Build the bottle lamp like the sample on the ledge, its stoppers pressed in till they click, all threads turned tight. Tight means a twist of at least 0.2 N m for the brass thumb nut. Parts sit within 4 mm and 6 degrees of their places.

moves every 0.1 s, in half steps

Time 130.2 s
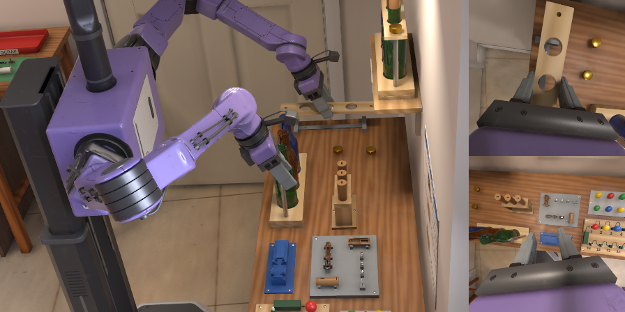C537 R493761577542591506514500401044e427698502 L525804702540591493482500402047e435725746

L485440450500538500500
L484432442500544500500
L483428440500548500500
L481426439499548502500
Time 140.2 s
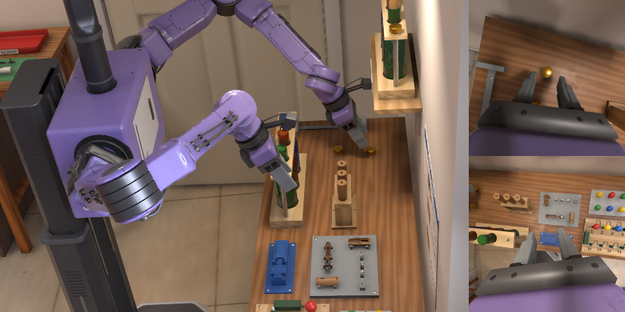C537 R493763577542591506514500401044e427699503 L544810670544590497493500400043e464716716

R500538500e500540500 Le488520508
R500542500e500544500 Le488522508
R498542499e500544500 Le488524508
R500538500e500540500 L500500500e489522506
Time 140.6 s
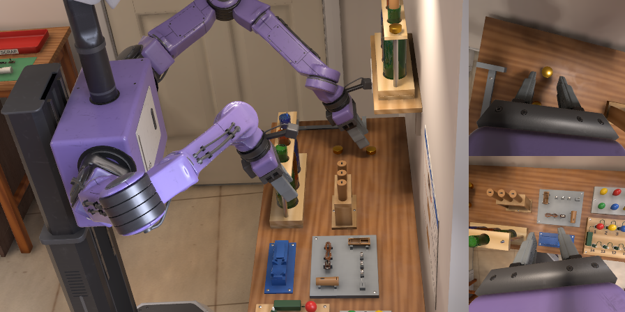C537 R493770577542591506514500401044e427706503 L544809670544590497493500400043e462720717

R500532500e500534500 Le491520505
R500522500e500524500
hold
hold
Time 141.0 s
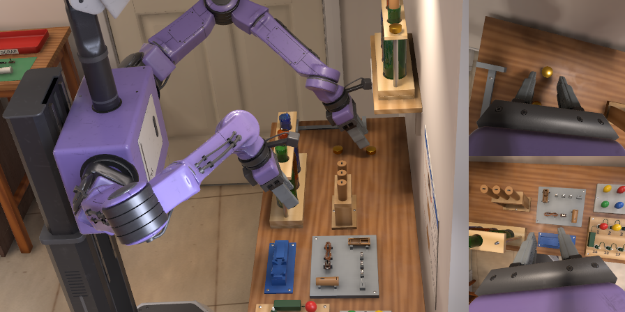C537 R493774577542591506514500401044e427711503 L544809670544590497493500400043e461722718

hold
hold
L498502504 B500500499
R499502497 L498502505 B500500496
R496500494500502500500 L496500509500498500500 B500500492
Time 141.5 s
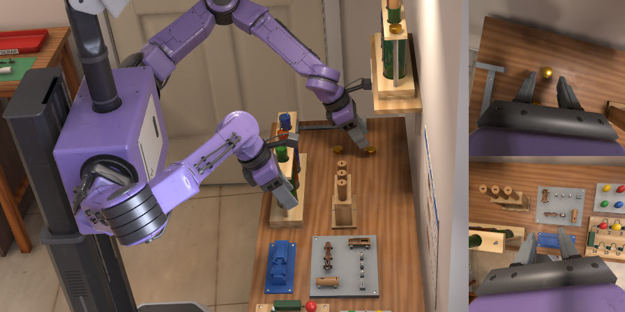C537 R492774576542591506514500401044e426711502 L544810670544590497492500400043e461722718

R494500489500504500500 L495500511 B500500488
R494500484 L495500517500496500500 B500500485
R494500484500504500500 L492500525500496500500 B500500482
R493500486500504500500 L491500533500494500500 B500500480
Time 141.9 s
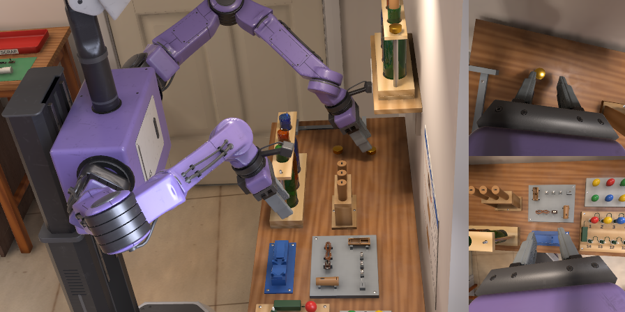C537 R489774569542591503507500400044e419712499 L546809665544590495490500401043e464722717

R494500489 L488500541500492500500 B500500478
R495500492500502500500 L486500548500492500500 B500500478
L484500552500490500500 B500500478
R499500497 L483500556500490500500 B500500479
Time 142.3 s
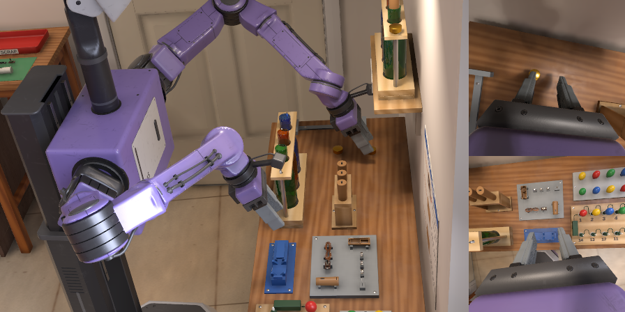C537 R485774560543591500499500400044e410713496 L546809663544590495488500401043e467722717

R500500500 L484500556500490500500 B500500481
R503500503 L486500554500490500500 B500500484
R504500507 L486500550500492500500e474512538 B500500486
R506500510500498500500 L487500546500492500500e475514537 B500500489
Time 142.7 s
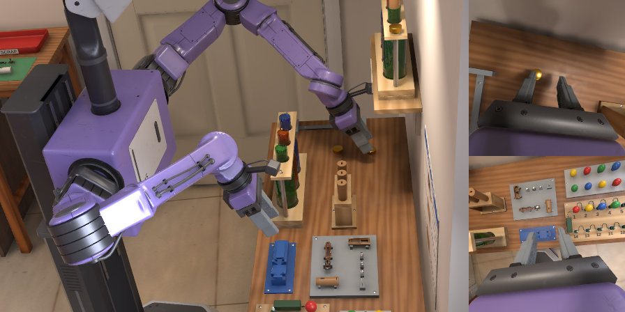C537 R482774556542591497494500400044e404713495 L546809664544589495489500401043e467723719

R506500510500496500500 L490500539500494500500 B500500493
R507500512 L492500533500494500500
R509500515500496500500 L491500527
R509500513500496500500 L493502521500496502500
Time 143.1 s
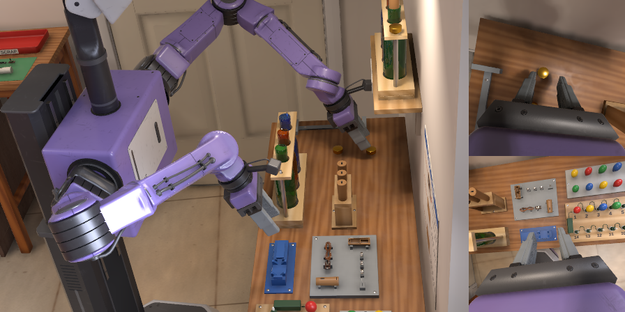C537 R483774558542591498496500400044e404712496 L545809668545589496491500400043e465725723

R506500510 L496502516
L498500508
hold
hold
hold
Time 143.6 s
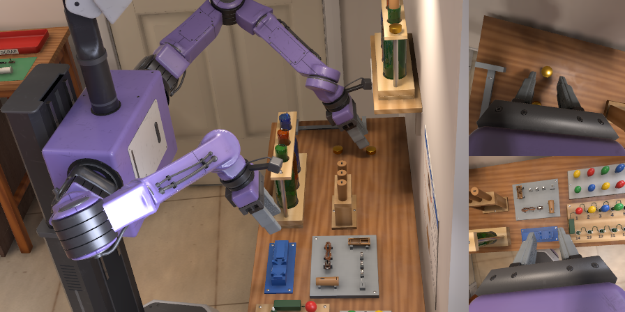C537 R483774558542591498497500400044e406711497 L544810670544590496492499400043e464726724

L504508499
L508516500e509514496
L515532498e516528496
L519542499
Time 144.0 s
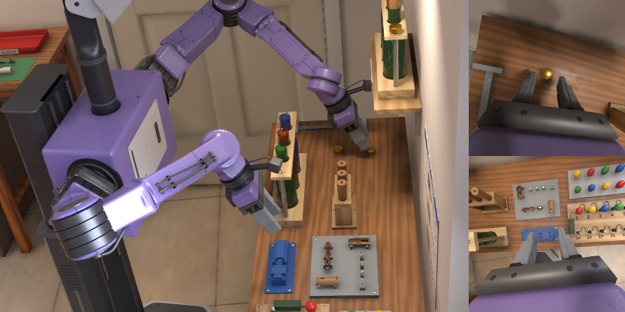C537 R483774558542591499497500400044e406711497 L545812670544590496492500400043e465728724

L521544499
L517536498
L511522499
L506510500
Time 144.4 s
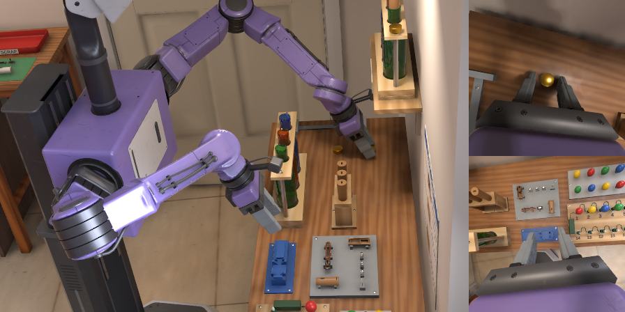C537 R483774558542591498497500400044e406711497 L548819669544590496492500400043e469731721

L502504500
hold
hold
L500500500500500500460
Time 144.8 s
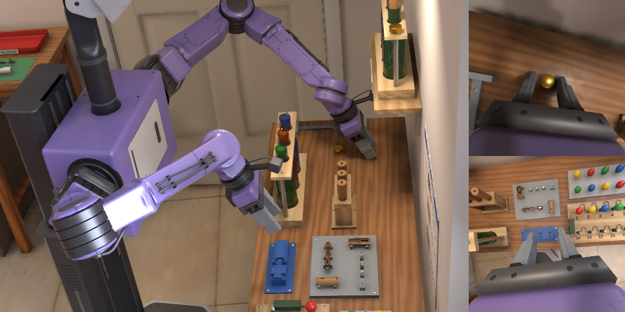C537 R483774559542591499497500400044e406711497 L549819670544590496492500400043e469731721

L500500500500500500460
L500500500500500500460
L500500500500500500490
L500498500500500500490
L500488500500500500490
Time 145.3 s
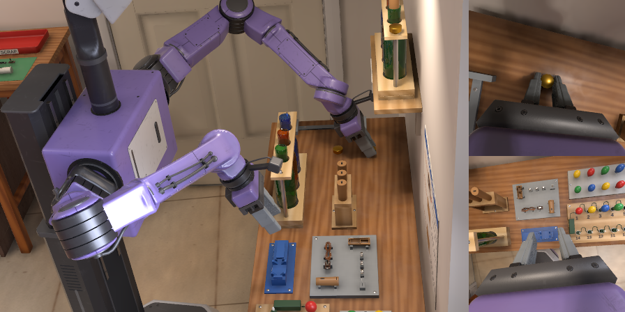C537 R483774559542591498497500400044e406711497 L549819670544590496492500400026e469731721

L500474500
L500456500
L498446500
L500454500
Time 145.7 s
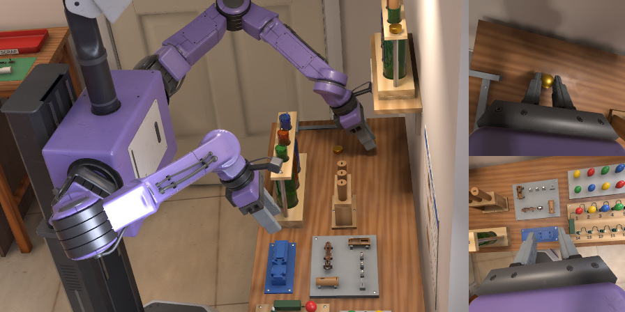C537 R483774559542591499497500400044e406711497 L549812670544590496492499400026e467729723

L500470500
L500486500
hold
hold
hold
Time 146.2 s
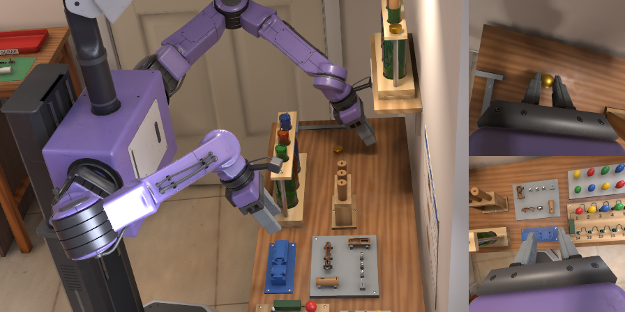C537 R483774559542591498497500400044e406711497 L549809670544590496492500400026e466728723

L492496498500502498500
L481492493500506498500
L459480481500516500500e477508527
L440468468500526500500
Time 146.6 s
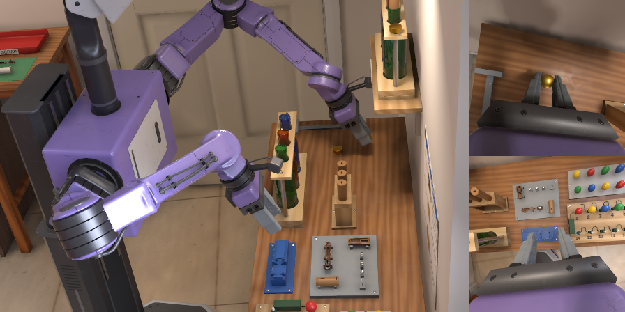C537 R484775558542591499497500400044e406711497 L545807668544590494487500401026e465729725

L425454452500534500500e464512538
L421442439500540500500e467508531
L422436427500544502500
L428432416500546502500
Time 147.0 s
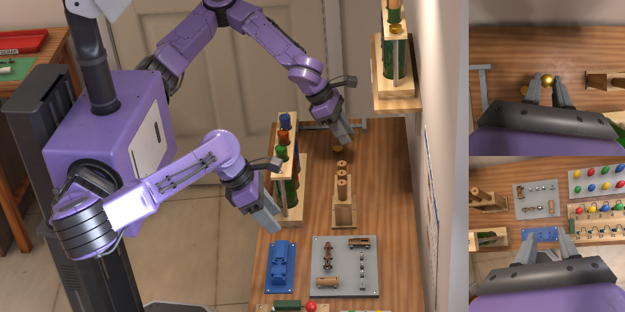C537 R483774559542591499497500400044e406711497 L531798657542589484464500407026e459730731

L436430410500546502500
L441430407500544500500
L445428406500544500500
L444430403500544500500
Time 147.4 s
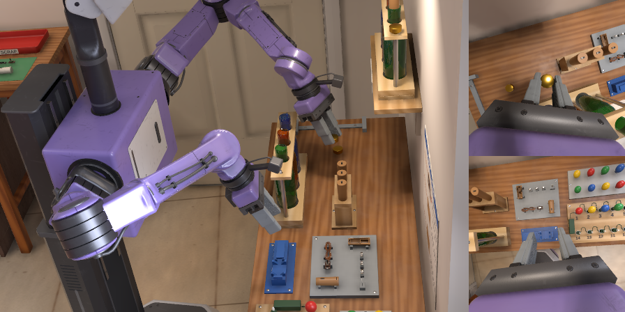C537 R483774558542591498497500400044e406711497 L521785641536590474441500419026e460725728

L442432403500546500500
L436438403500546500500
L429446404500546500500
L423454406500544502500e515460458
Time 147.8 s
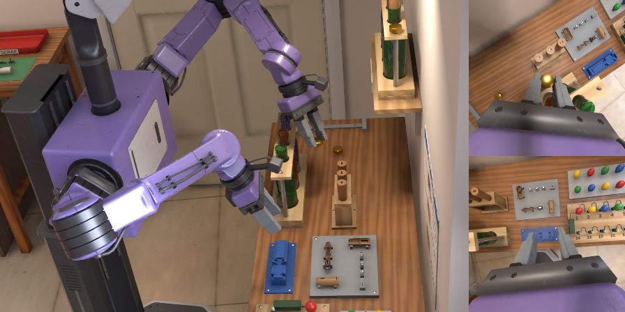C537 R483774558542591498497500400044e406711497 L510775625528590466421501438026e463719722

L415464411500544502500e513460458
L410472417498544501500
L410482430498540500500
L419490444498534500500
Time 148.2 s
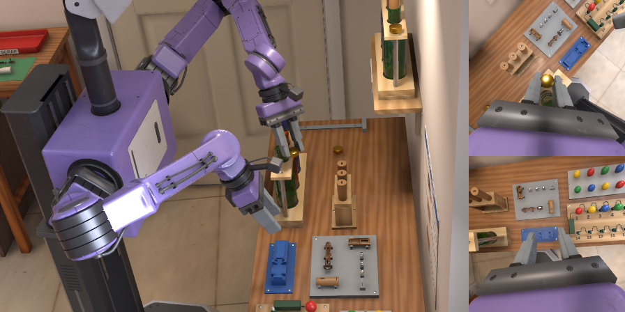C537 R483774558542591498497500400044e406711497 L495770611519590460409501460026e465713715

L441500462500524500500
L462506478500516502500
L482508491
L493506496
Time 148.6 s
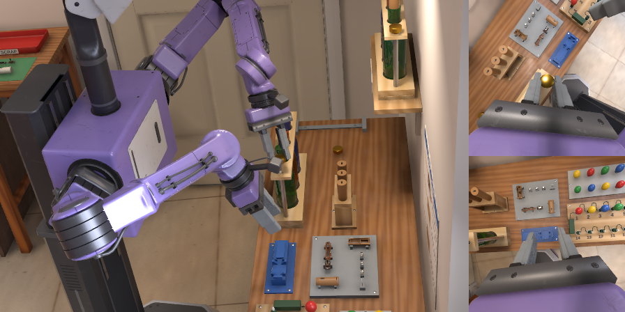C537 R483774558542591499497500400044e406711497 L489771607514590458405500468026e466712712

hold
hold
hold
L500504500
L500508500
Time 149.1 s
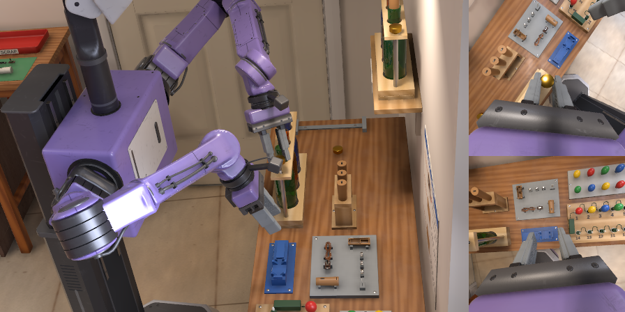C537 R483774558542591499497500400044e406711497 L488772607514590458405500468026e467713712

L500514502
L500520502
L500522500
L500522500
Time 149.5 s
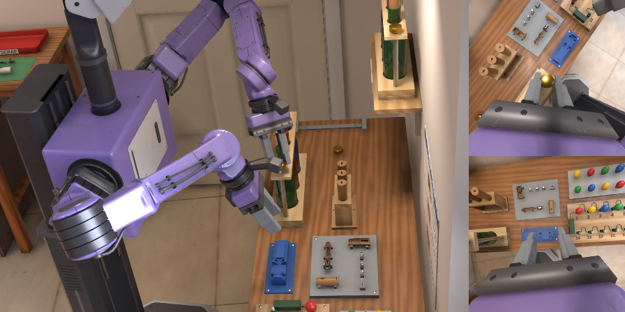C537 R483774558542591499497500400044e406711497 L488775607514590458405500468026e467714712

L498520500
L500516500
L500510500
L500506500
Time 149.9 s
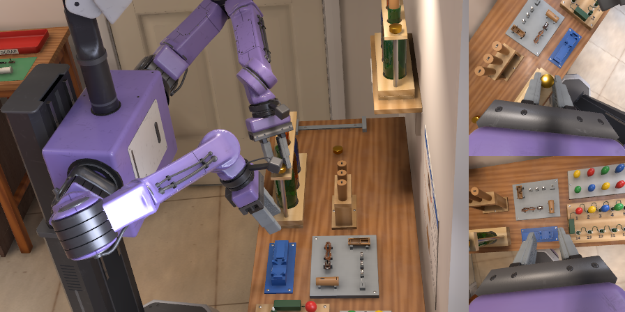C537 R483774559542591498497500400044e406711497 L488778607514590458405500468026e468714712

hold
hold
L500504500500500500511
hold
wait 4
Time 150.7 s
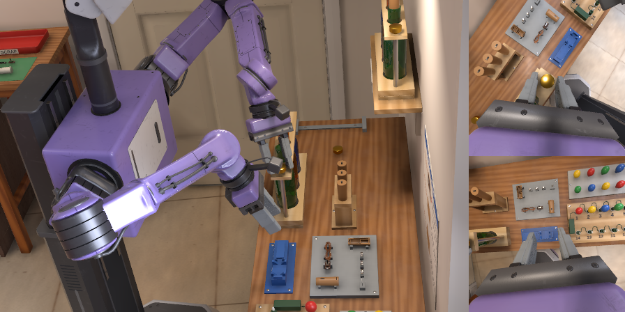C537 R483775558542591499497500400044e406711497 L488778607514590458405500468037e468715712

L500498500
L500490502
L499480504
L500460508
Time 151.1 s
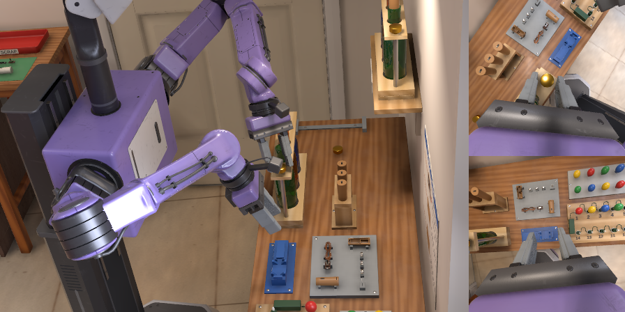C537 R483774558542591499497500400044e406711497 L488776607514590458405500468037e468714712

L502444517500498500507
L514442534500494500500
L526454554502488500500
L545476575502482500500
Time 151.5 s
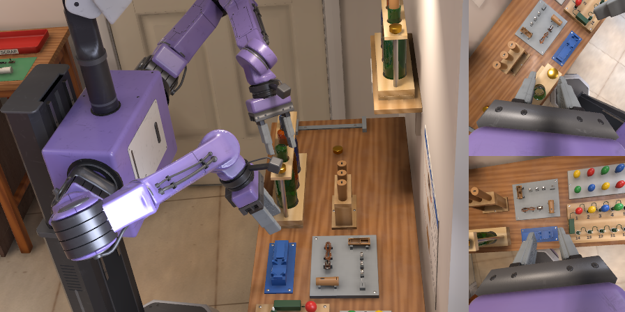C537 R483774558542591499497500400044e406711497 L491767614516590459407500464044e464714717

L559496593501478502500
L569510604501474502500
L573516609501472502500
L575520612504472501500
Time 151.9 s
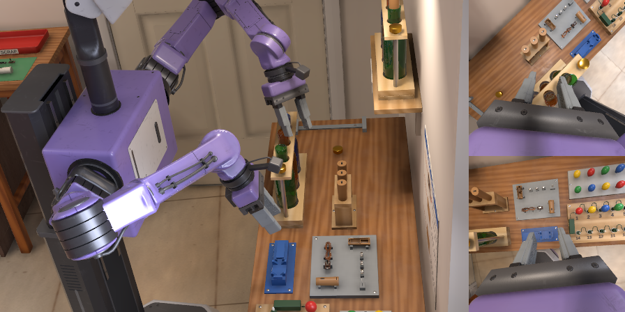C537 R483774559542591499497500400044e406711497 L503768632521590462413499450044e458720728

L575520612504472501500
L573524611504472501500
L569530610504470501500
L563542609504470501500
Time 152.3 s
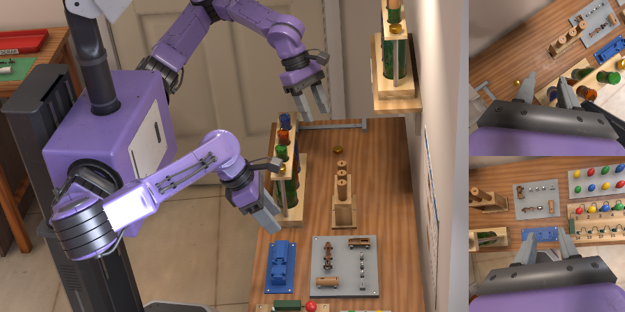C537 R483774558542591499497500400044e406711497 L515773651526591467423499437044e452728735

L558554603504470501500
L546572596502472500500
L534588587502472500500
L518604575504472501500
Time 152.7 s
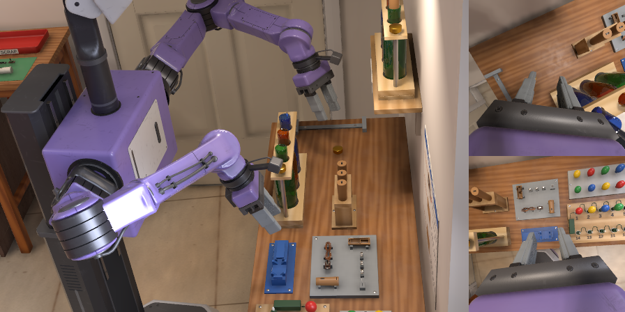C537 R483774558542591499497500400044e406711497 L523785667530591472434499424044e447737740

L507610564504472501500
L498610549504474501500
L495602536502478500500
L497582522502484500500
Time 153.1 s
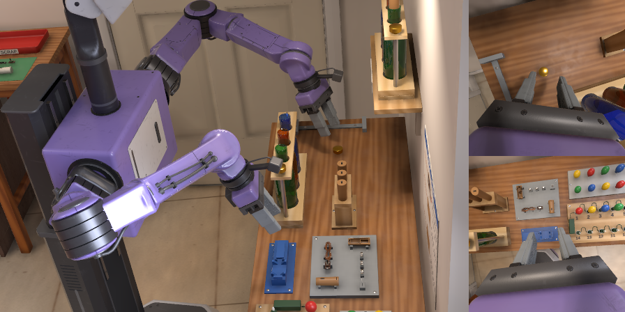C537 R483774559542591499497500400044e406711497 L523804675533592478446500416044e443744743

L499560510500490500500
L501534502500494500500
L502516500
L502506500
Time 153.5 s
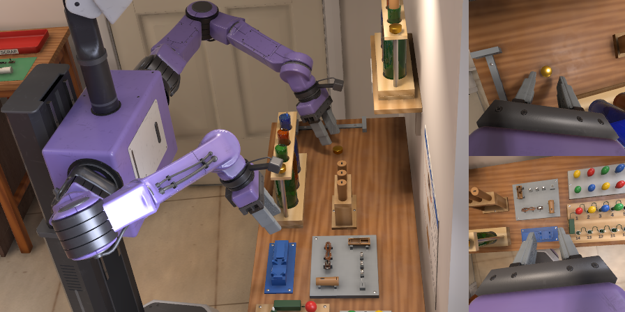C537 R483774558542591499497500400044e406711497 L523810676534592480449500414044e443745743

hold
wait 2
L502506499
L507516496
L512530493
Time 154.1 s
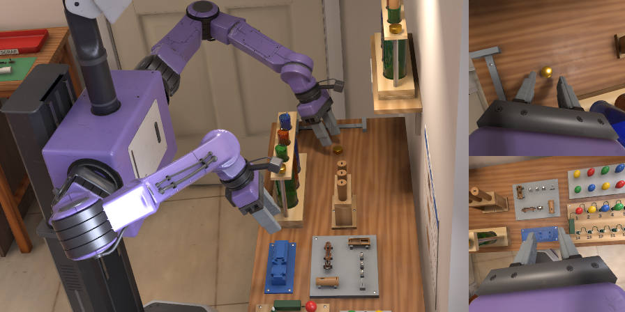C537 R483774559542591498497500400044e406711497 L524811676534592480449500414044e444744742

L519542490
L518542492
L514536493
L509522496
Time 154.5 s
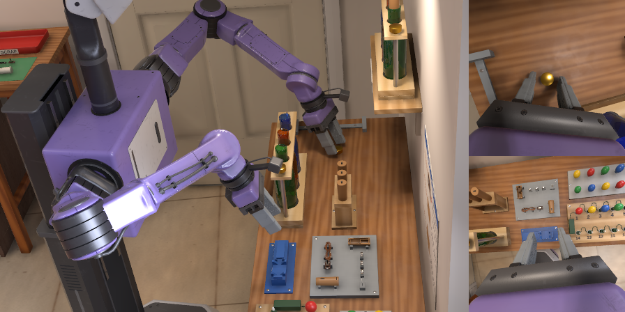C537 R483774558542591498497500400044e406711497 L527818674534592480449500414044e449742740

L503512497
hold
hold
hold
L500500500500500500460
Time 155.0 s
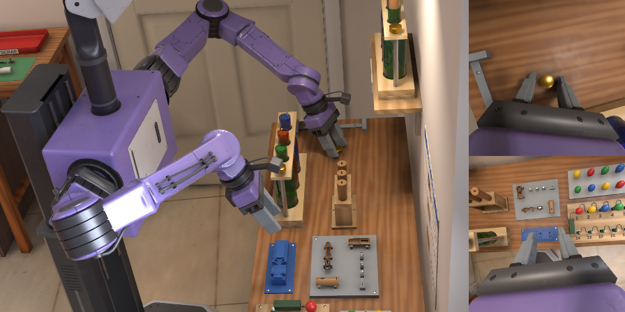C537 R483774558542591498497500400044e406711497 L527819674534592480449500414044e450742739

L500500500500500500460
L500500500500500500461
hold
L500494500
L500484500
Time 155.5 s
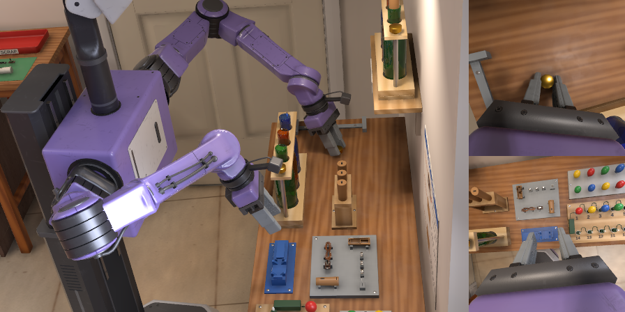C537 R483774559542591499497500400044e406711497 L527819674534592480449500414026e450742739

L500466500
L500448500
L500446500
L500460500
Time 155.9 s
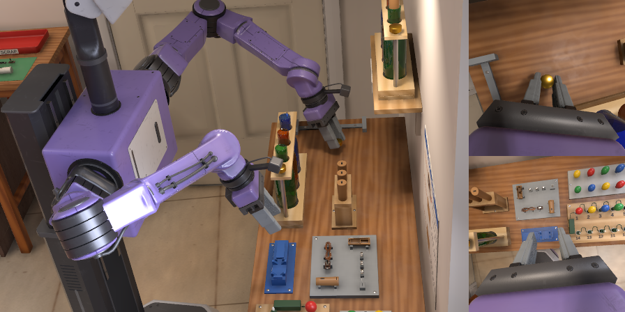C537 R483774559542591499497500400044e406711497 L527812674534592480449500414026e448741740

L500478500
hold
hold
hold
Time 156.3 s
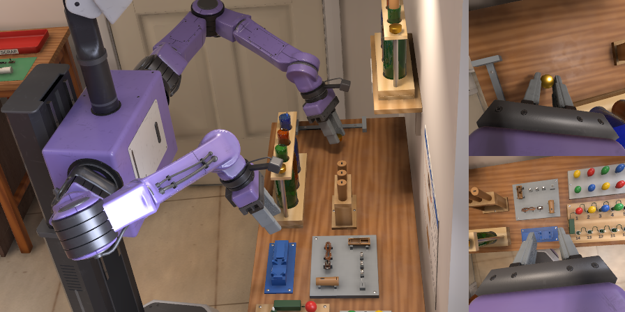C537 R483774559542591498497500400044e406711497 L527809674534592480449500414026e448741740

L498490500500502500500
L497478497500504500500
L492450492500510500500
L486424488500516500500
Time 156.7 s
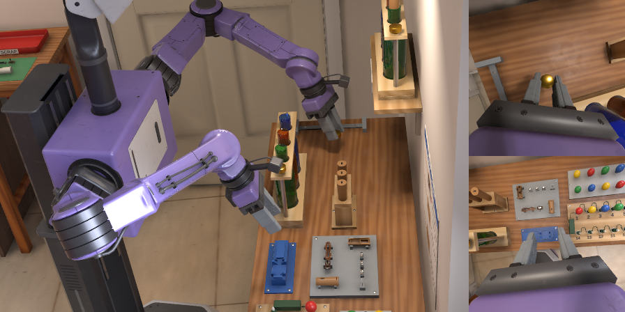C537 R483774559542591498497500400044e406711497 L526804673533592479446500416026e447741741

L473402483500520500500
L459392481502522500500
L443390479502524500500
L427396479500526502500
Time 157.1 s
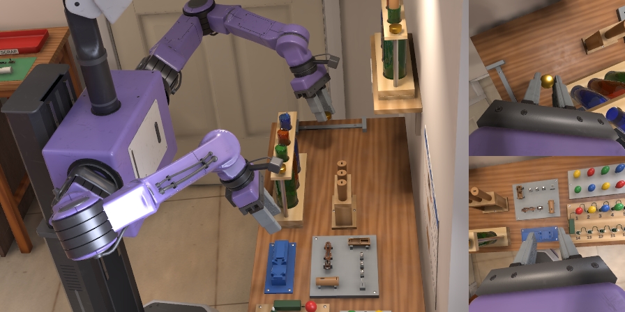C537 R483774558542591499497500400044e406711497 L519786670530592475436500423026e443741742

L412408480500526502500
L402422479500526502500
L401440483500522500500
L409456485500520502500
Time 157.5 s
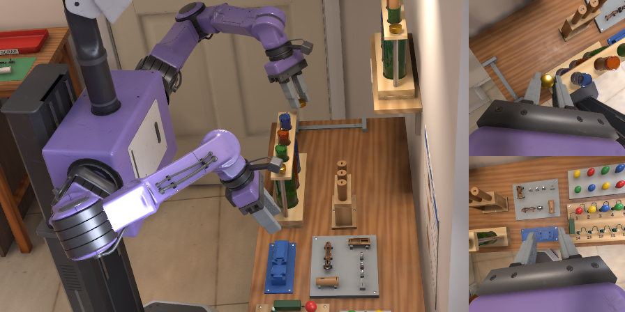C537 R483774559542591499497500400044e406711497 L503773667527592470425500433026e438746745

L433478489501514502500
L456494493501510502500
L478504497
L492504498
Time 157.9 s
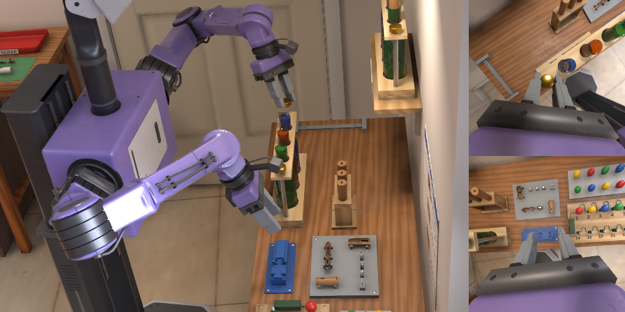C537 R483774558542591499497500400044e406711497 L496772666524592470422500438026e435750746

hold
L498502500
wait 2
L500500500
hold
L500502500
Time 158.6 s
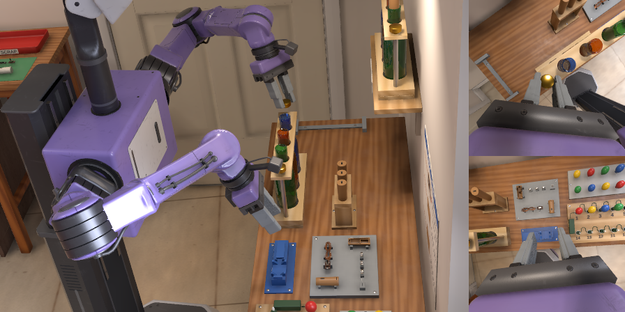C537 R483774559542591498497500400044e406711497 L495772666524592470422500438026e435750746

L500504500
L500510500
L500516500
L500522502e491508504
